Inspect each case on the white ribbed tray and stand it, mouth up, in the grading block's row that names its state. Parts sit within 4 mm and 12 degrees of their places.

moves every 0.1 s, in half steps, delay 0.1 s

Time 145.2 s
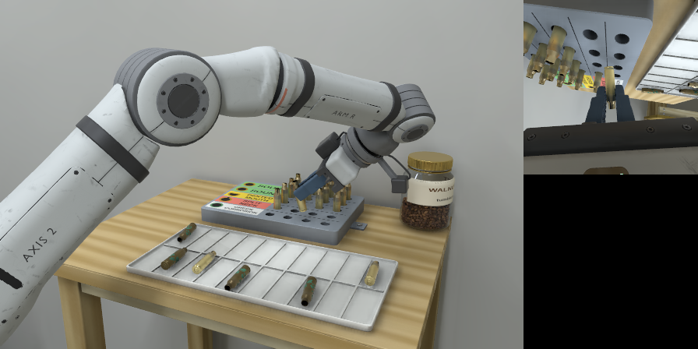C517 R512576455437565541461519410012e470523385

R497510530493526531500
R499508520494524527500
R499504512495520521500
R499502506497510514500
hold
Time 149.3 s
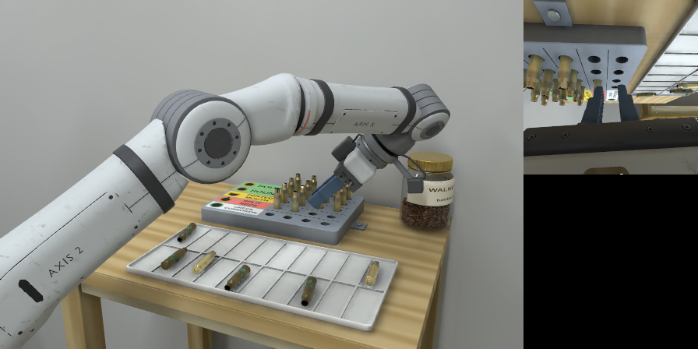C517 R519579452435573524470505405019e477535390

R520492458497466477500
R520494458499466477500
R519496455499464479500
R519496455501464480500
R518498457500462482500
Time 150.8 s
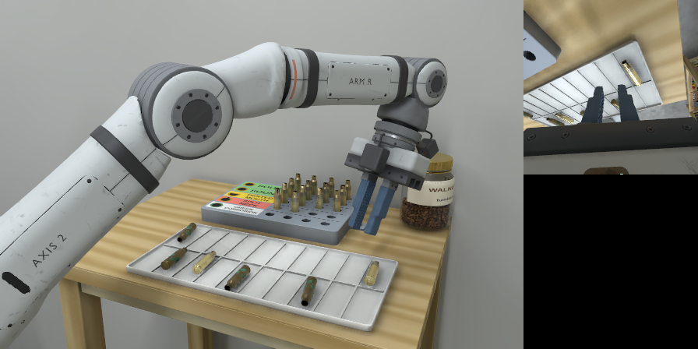C517 R533579418466591475567505426019e473527386

R512518468486460507500
R507522477484462506500
R506522485483464504500
R502516490483468502500
R501510496485472501500
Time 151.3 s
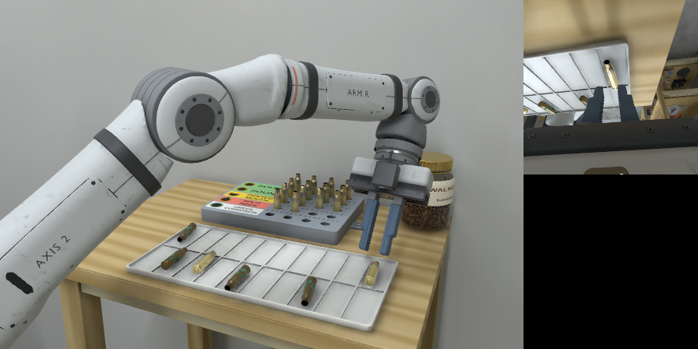C517 R536584410473585455588502452019e473528388

R500506498492484500500
hold
hold
R500498500
hold
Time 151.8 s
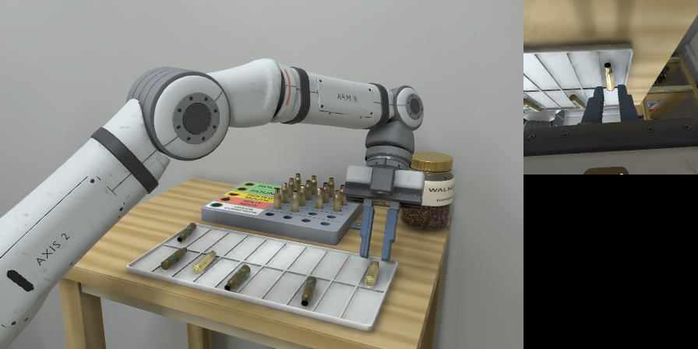C517 R536585410479581446593500464019e471528391

hold
R498508500
R499516498
R499522498
R500520498
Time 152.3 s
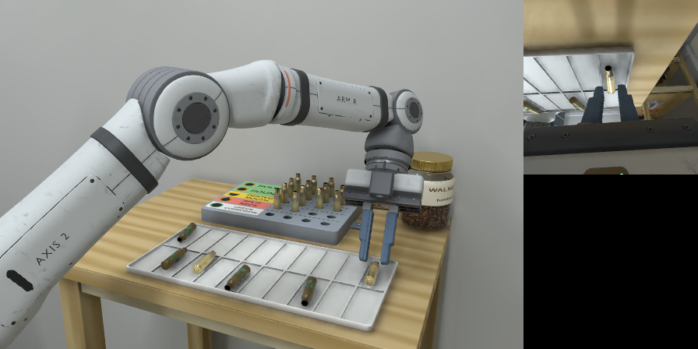C517 R536587410479581446593500464019e471528391

R500514500
R500508500
hold
hold
R500498500500500500490
hold
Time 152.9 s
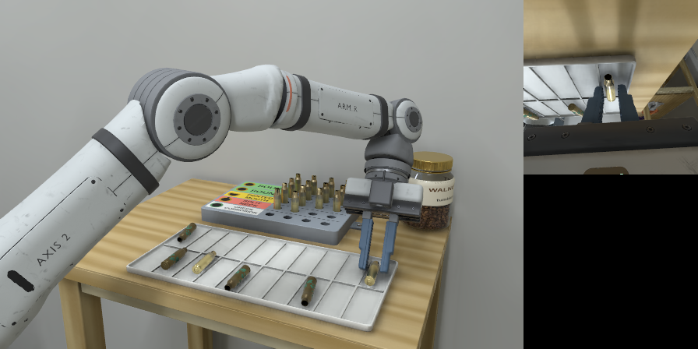C517 R536590410479581446593500464019e472529391

hold
hold
hold
hold
R500492502506498499500
R497482503513496497500
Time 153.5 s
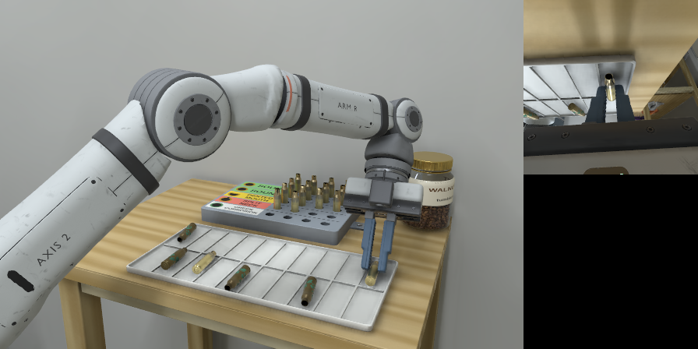C517 R536590410479582446593500464013e472529391

R497472505526494496500
R493466511534492496500
R491462520540492495500
R486460532540492495500
R482462541540490495500
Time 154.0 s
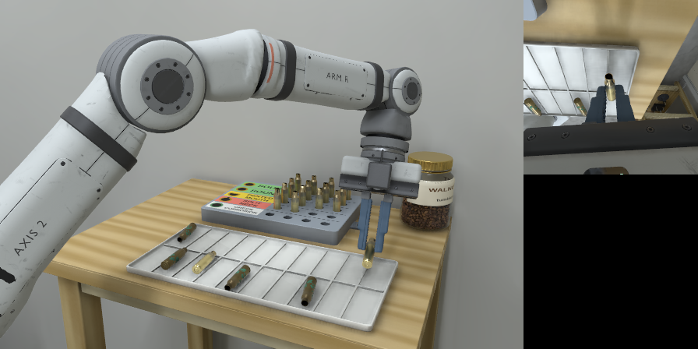C517 R535582413485594468595505470013e466519384

R480470549540490495500
R479476553540490495500
R479482555540490495500
R479486555540490495500
R478490557540492495500
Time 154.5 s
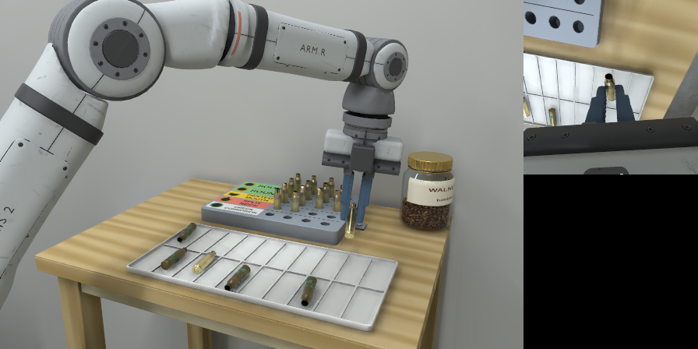C517 R530576426491600502598510482013e457510378

R478494557540492495500
R478496557540490495500
R479500555540490495500
R481502555540490495500
R480506557540490495500
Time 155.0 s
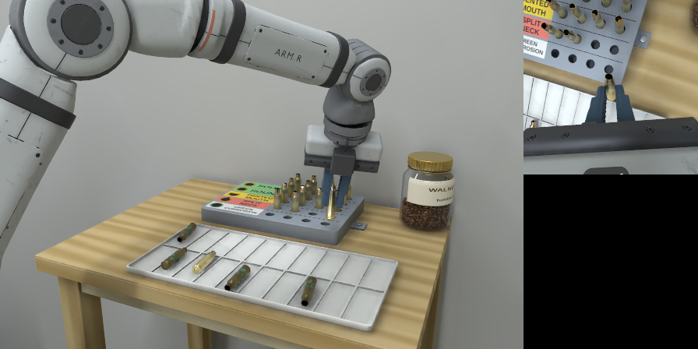C517 R524575441493593536599510494013e450504373

R483506556540490495500
R484510552540490495500
R487510546540492495500
R491512539540492495500
R493510531538490495500
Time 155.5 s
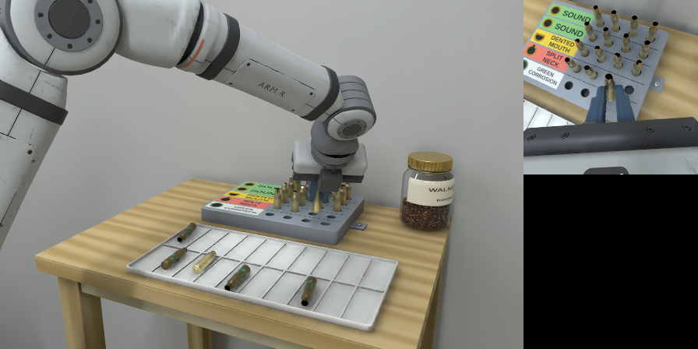C517 R520578454493575565600505505013e448503372

R497510522534490496500
R498506516530492497500
R498502508519496498500
hold
hold
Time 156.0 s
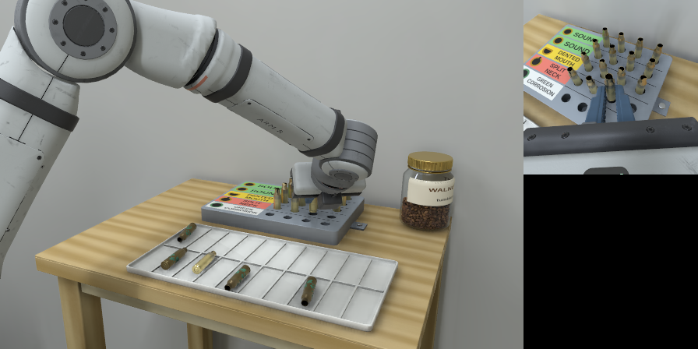C517 R519580458490558581599500511013e451504371

hold
R500500500
R500504500
R500508500
R500510500
R500510500
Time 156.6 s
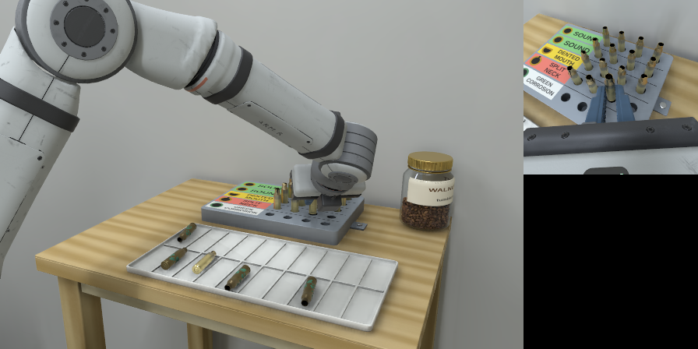C517 R519581459490558581599500512013e452505372

R500510500
R500510500
R500510500
R500510500
R500510500
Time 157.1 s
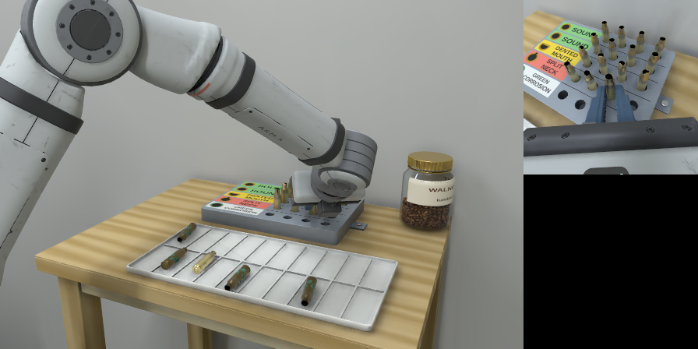C517 R519583459490558581599500512013e453505372

R500508498
R500506498
R500506500500500500510
R498504500500500500507
hold
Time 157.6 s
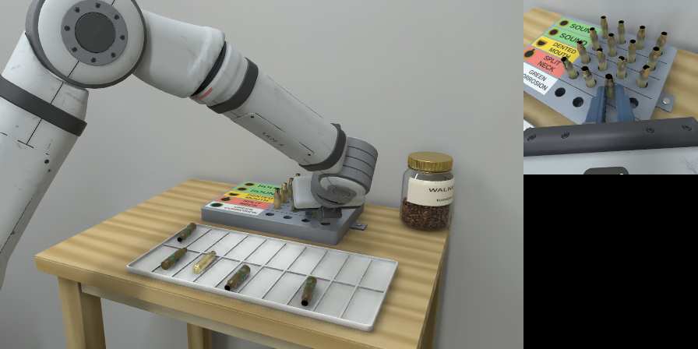C517 R519585459490558581599500512013e453506372

R500498500
hold
hold
hold
hold
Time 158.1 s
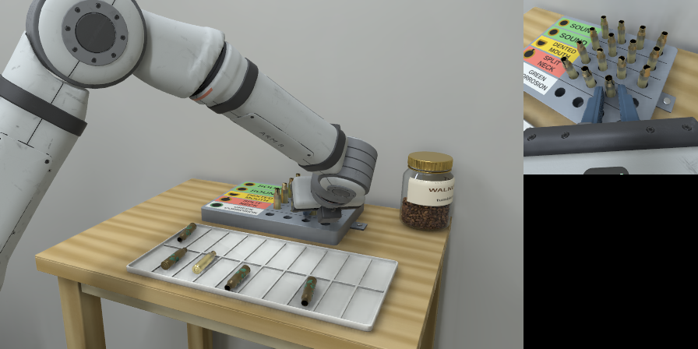C517 R519585459490558581599500512020e453506373

hold
R500494492496502501500
R498488483487504501500
R494482474477506503500
R487482468466506504500
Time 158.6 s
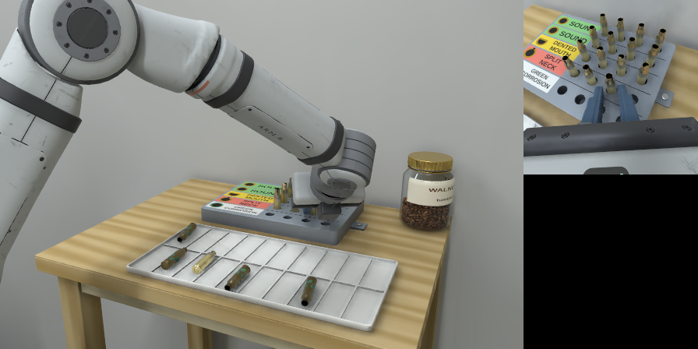C517 R519584456491562578600502510020e452505372

R478480462462508505500
R469480456460510505500
R460480453460510505500
R455484454458510504500
R451490455458508504500
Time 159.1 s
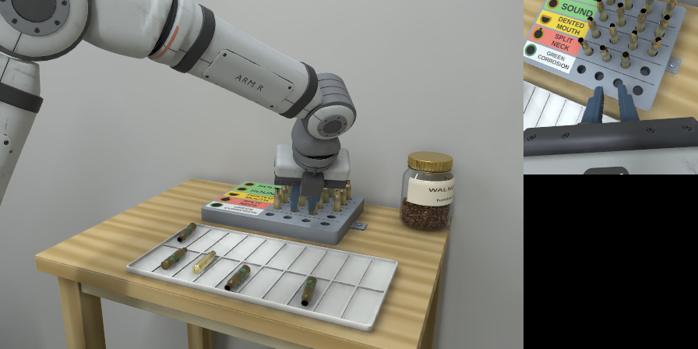C517 R512579446493584553600508500020e442500369

R449492457460508505500
R446494458460510505500
R446496460460510505500
R445500462460510505500
R445502464460508505500
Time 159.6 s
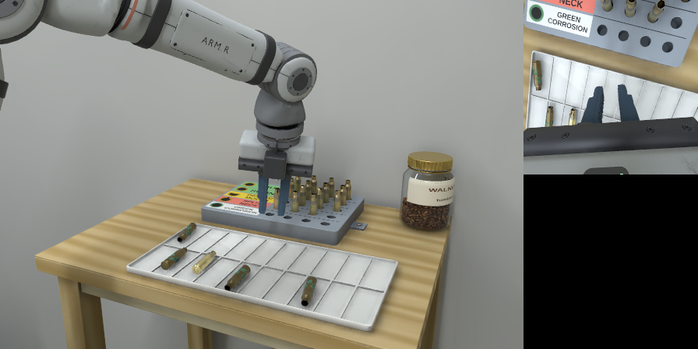C517 R499577435493598521599509488020e433496367

R445504464459508507500
R445506464459510507500
R445508464460510505500
R444512466460510505500
R447516471459510507500
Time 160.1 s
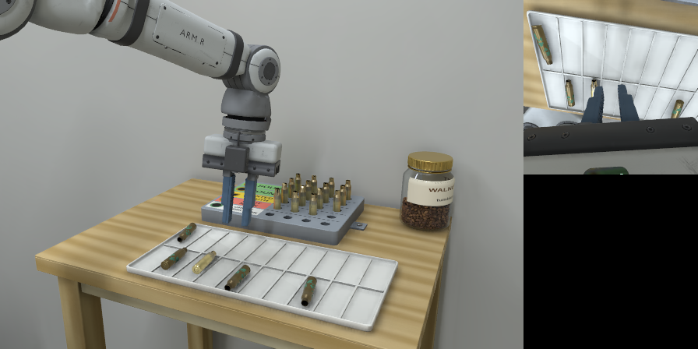C517 R484579426489598486597507477020e428495369

R455520475459510507500
R465522481460508505500
R475522486460508505500
R485520492464508506500
R495516497472508506500
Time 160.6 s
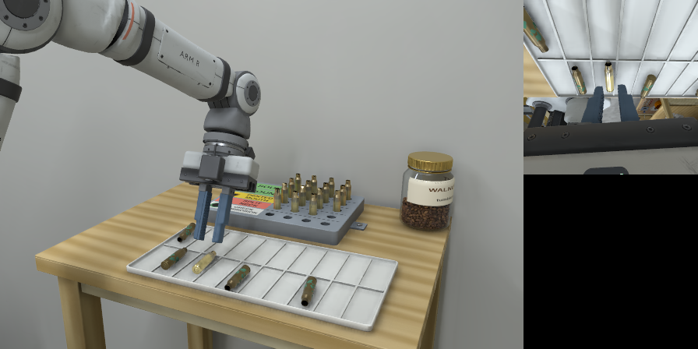C517 R475584421482587454594502467020e431499378

R499508498483504502500
hold
hold
hold
R500508500
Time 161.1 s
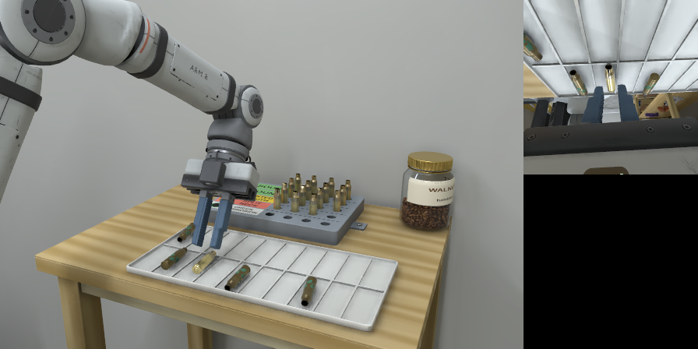C517 R474585420480581445594499465020e434502384

R500516500
R500522500
R500520500
R500514500
R500508500
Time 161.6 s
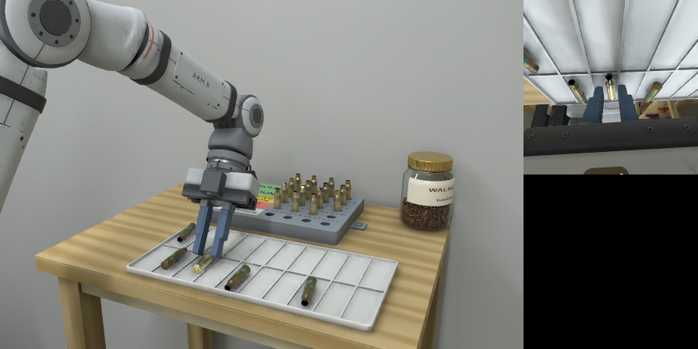C517 R475589420480581445594500465020e435502385

hold
hold
R500498500500500500490
hold
R500500500
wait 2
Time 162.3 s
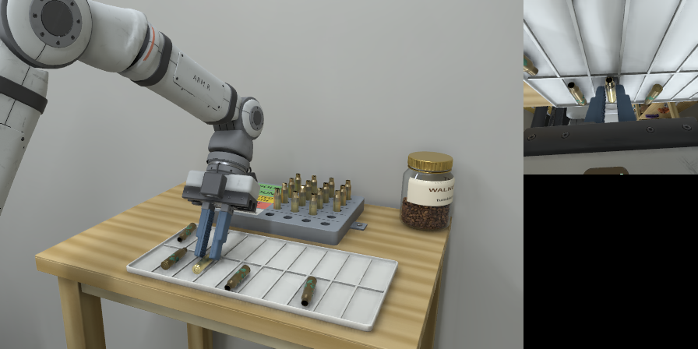C517 R475590420480581445594500465013e435503385

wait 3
R500492500506498499500
R504482501515496499500
R510470502526494496500
R519464509534492496500
R533460516540492495500
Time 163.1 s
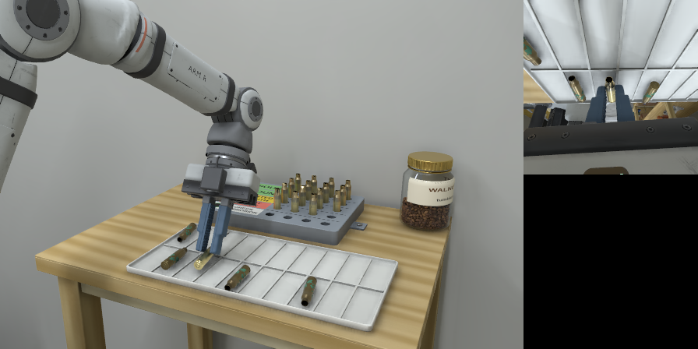C517 R475587421482586453595502467012e433500381

R546460521540492495500
R556464526540490495500
R559470528540490495500
R563478529540490495500
R565482530538492495500
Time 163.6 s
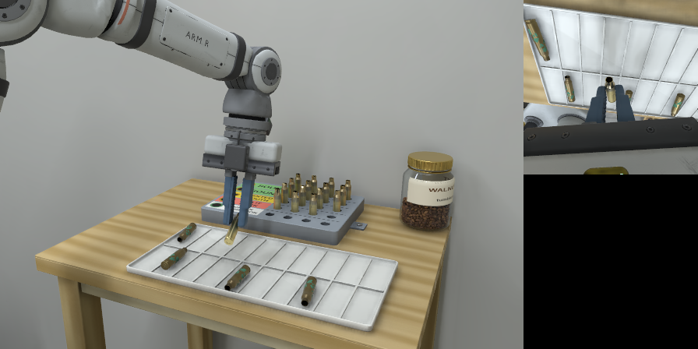C517 R487578426488598485597508477012e430496371

R564486532538492495500
R564488534540490495500
R565492536540490495500
R565494536540492495500
R563498538541492493500
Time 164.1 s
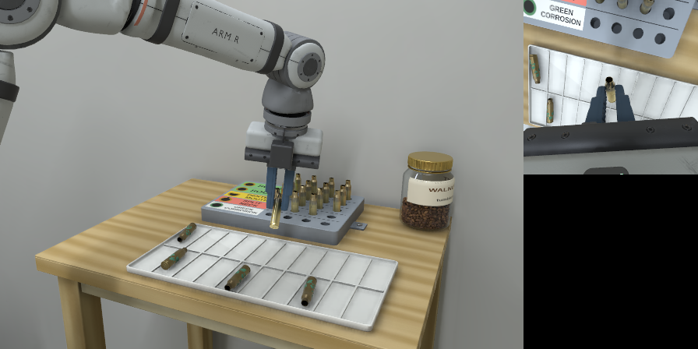C517 R504574434492598519599510489012e436497369

R561500537541492493500
R561502539540490495500
R558504542540490495500
R551508543540490495500
R544510541540492495500
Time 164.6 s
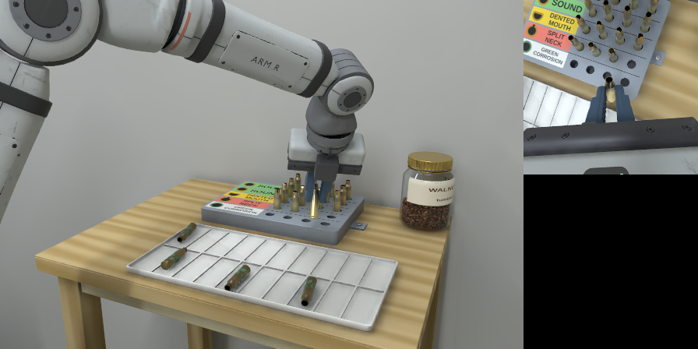C517 R520575445493586551600508500012e445501370

R532512536540492495500
R521512532538492495500
R511508523534492494500
R505506515530494495500
R500502508519496498500
